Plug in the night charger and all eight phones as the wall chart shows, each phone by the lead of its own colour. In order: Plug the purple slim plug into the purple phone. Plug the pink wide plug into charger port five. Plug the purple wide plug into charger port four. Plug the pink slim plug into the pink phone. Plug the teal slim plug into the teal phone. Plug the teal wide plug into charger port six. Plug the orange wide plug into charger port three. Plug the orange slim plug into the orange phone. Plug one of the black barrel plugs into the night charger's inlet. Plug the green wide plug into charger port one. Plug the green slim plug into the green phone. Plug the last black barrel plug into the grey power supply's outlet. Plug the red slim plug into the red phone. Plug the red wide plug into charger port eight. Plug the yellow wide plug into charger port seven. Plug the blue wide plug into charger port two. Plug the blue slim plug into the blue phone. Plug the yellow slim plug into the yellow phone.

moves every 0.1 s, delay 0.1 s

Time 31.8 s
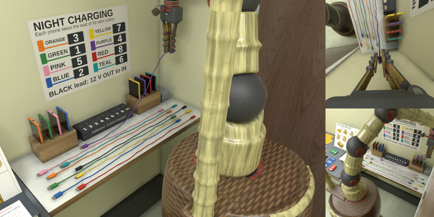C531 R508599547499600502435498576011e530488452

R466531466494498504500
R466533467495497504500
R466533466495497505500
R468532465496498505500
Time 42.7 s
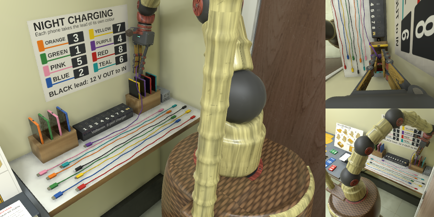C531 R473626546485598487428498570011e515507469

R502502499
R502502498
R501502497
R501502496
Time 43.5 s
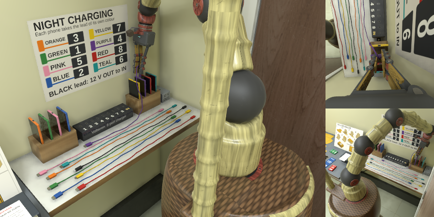C531 R473627546485598488428497570011e516506468

R500502495
hold
R500503497
R499503497
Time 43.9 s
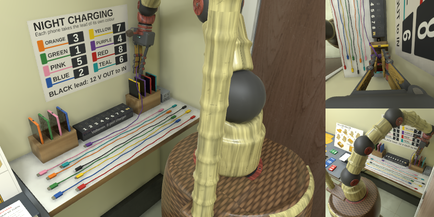C531 R473627545485598488428497570011e516506468

hold
R498503497
R498503498
R497503499
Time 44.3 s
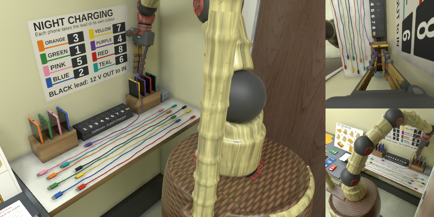C531 R473627545485598488428498570011e516506468

hold
R498503500
R499503500
hold
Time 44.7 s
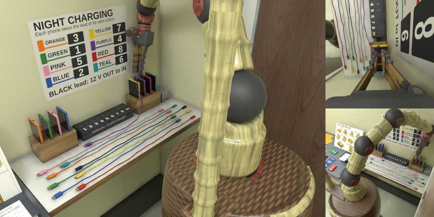C531 R472626546486598487428499570011e515507469

R501503500
R502502501
hold
R501502500
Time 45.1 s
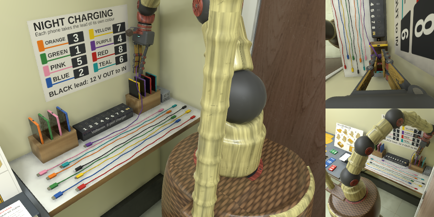C531 R473626546485598487428499570011e515507469

R502502499
R502502498
R503502498
R504502497
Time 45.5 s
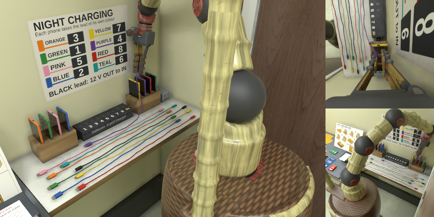C531 R473626546485598487428498570011e516507469

hold
R503502496
R502502498
R502503498
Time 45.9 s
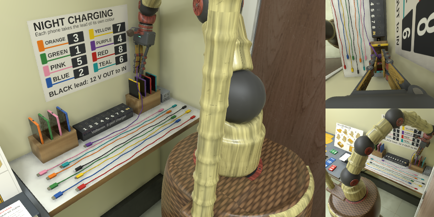C531 R474627546484598487428497570011e516506469

hold
R501503498
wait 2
R502503496
R502503495
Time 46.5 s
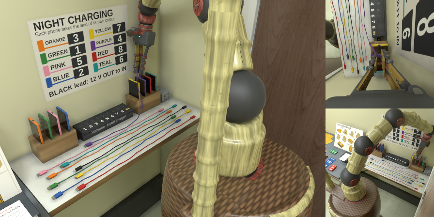C531 R474627546485598487428498570011e516507469

R502503494
R501503494
R500503494
R500503493
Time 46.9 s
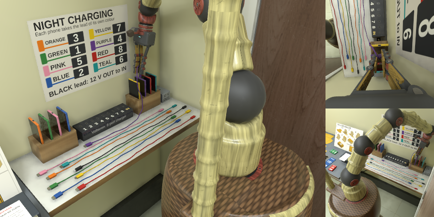C531 R474627545484598488428497570011e516506468

R500503494
R500503494
R499503494
R498503495
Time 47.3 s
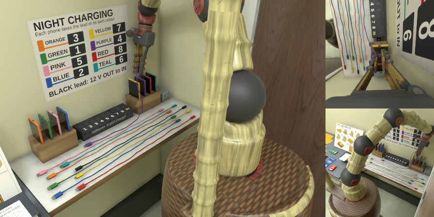C531 R473627545485598489428497570011e516505467

R498503495
R497503496
R497503497
R498503498
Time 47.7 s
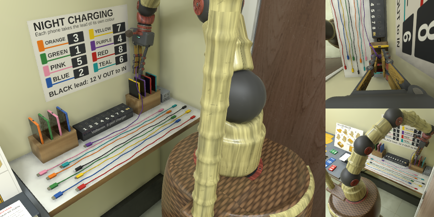C531 R473627545485598488428498570011e516506467

R498503499
R497503500
R497503501
R499503501
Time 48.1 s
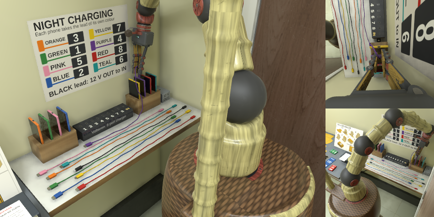C531 R472627545485598487428498570011e515507468

R500503501
R500503502
R500502502
R500502503
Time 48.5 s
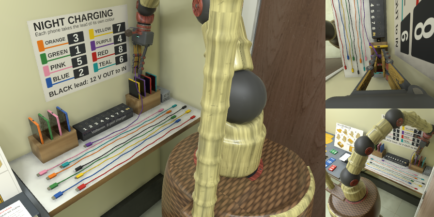C531 R472627546485598486428499570011e515507469

R500502503
R501502503
hold
R501501501
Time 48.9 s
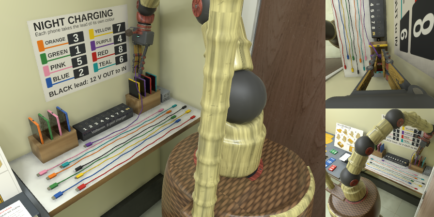C531 R473627547485598486428499570011e515508470

R502501500
R502501501
R503502500
R504502500
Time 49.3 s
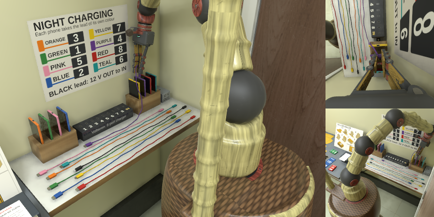C531 R473627547485598486428499570011e515508470

R504501499
R504502499
R502502498
hold
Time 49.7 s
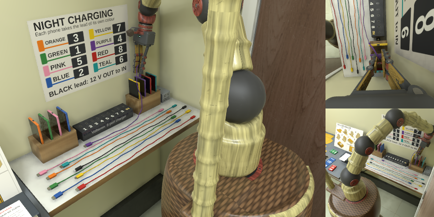C531 R473627547484598487428498570011e516507469

R501502498
R501503498
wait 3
R500503498
hold
R501503498
R501503497
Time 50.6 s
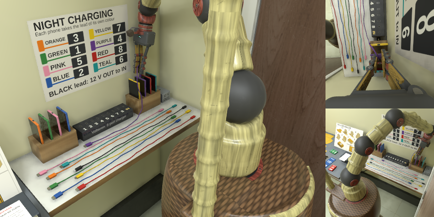C531 R474627547485598487428498570011e516507469

R502502496
R502502495
R502503495
R503503495
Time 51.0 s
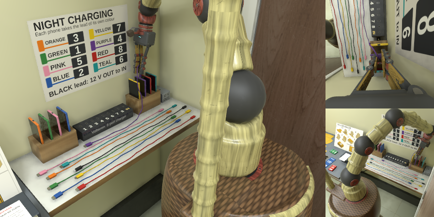C531 R474627546485598488428497570011e516507469

R503503494
R503503494
R503503493
R502503493
